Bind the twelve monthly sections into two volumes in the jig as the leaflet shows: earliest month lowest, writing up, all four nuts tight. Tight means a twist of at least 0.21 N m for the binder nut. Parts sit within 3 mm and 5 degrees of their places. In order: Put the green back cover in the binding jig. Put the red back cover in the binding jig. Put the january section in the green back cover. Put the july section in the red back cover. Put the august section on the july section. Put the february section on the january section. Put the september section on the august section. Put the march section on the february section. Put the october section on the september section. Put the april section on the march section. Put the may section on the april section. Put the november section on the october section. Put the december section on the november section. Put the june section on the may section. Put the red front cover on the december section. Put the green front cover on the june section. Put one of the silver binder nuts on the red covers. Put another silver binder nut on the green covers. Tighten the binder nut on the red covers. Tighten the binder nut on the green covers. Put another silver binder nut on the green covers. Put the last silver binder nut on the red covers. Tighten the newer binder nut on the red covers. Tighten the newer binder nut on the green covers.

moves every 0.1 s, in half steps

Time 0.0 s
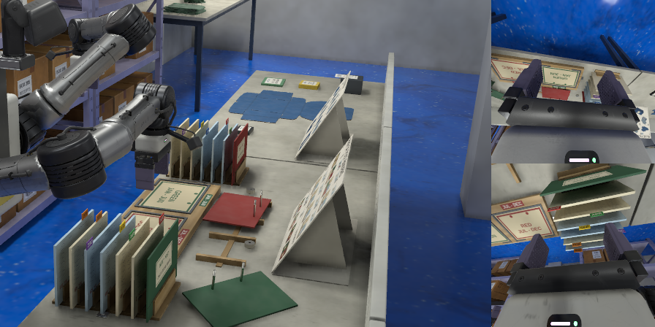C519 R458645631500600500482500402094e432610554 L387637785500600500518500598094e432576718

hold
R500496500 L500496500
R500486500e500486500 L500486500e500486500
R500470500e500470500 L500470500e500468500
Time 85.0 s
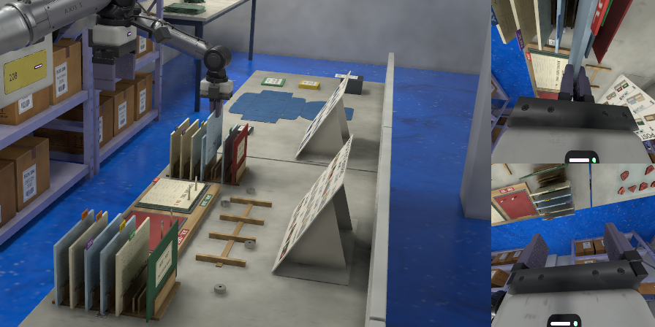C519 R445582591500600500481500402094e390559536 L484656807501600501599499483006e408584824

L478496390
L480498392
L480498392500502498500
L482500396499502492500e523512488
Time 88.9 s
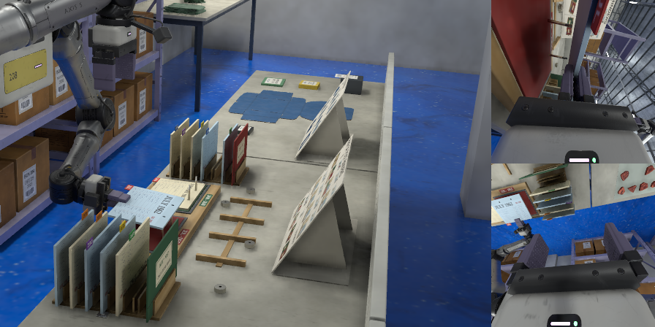C519 R445582591500600500481500402094e390559535 L434688700598510483510401498006e395653784

hold
hold
L498500500500502500500
L496502502
L496508502
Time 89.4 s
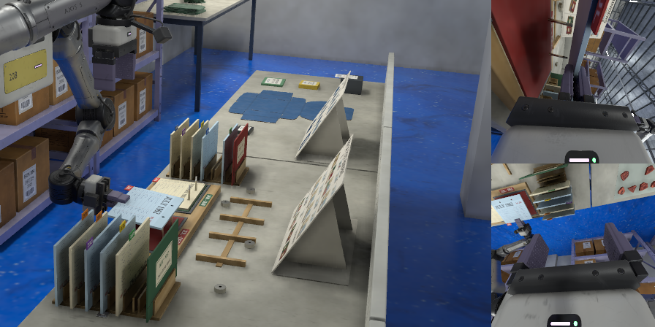C519 R445582591500600500481500402094e390559535 L433688700598510482510401498006e395653784

L498512500
L500514500
L500516500
L500516500
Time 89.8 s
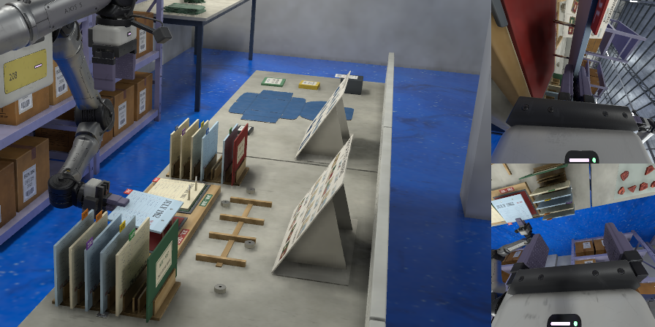C519 R445582591500600500481500402094e390559535 L433692700598510482510401498006e394654783

L500516500
L500516500
L500514500
L500508500
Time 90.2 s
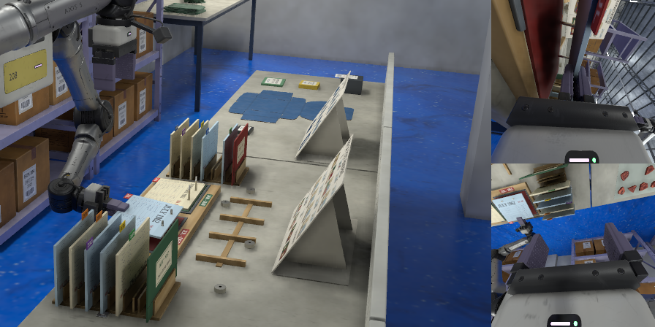C519 R445582591500600500481500402094e390559535 L433695700598510482510401498006e394655782

hold
hold
L500508500
L500518500
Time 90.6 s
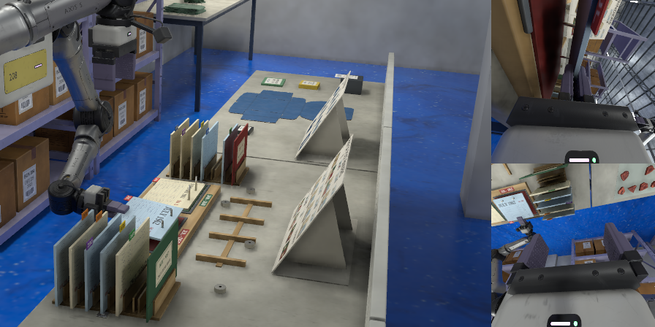C519 R445582592500600500481500402094e390559535 L433696700598510482510401498006e394655782

L500520500
L500520500
L500520500e505504492
L500520500502502500510
